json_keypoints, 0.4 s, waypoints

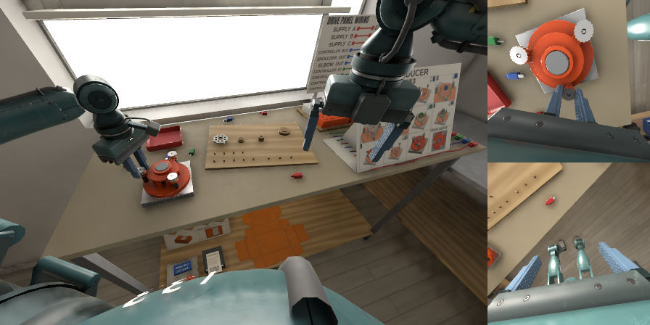R 408 -86 219, 0 0 -100, 0 -100 0, 110. L 364 385 80, 0 0 -100, -100 -1 0, 23. Base. Camera 109 22 426, 71 19 -68, 26 -97 0
{"right": {"points": [407.7, -85.7, 338.8, 407.6, -20.7, 218.8, 407.6, -150.7, 218.8]}, "left": {"points": [364.0, 385.2, 199.6, 342.9, 384.8, 79.5, 386.0, 385.1, 79.7]}, "base": [0.0, 0.0, 0.000]}

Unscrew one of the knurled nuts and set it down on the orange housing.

{"right": {"points": [407.6, -85.8, 339.2, 407.6, -20.8, 219.3, 407.6, -150.8, 219.2]}, "left": {"points": [363.7, 385.0, 199.5, 342.2, 366.2, 79.4, 386.6, 403.7, 79.6]}}
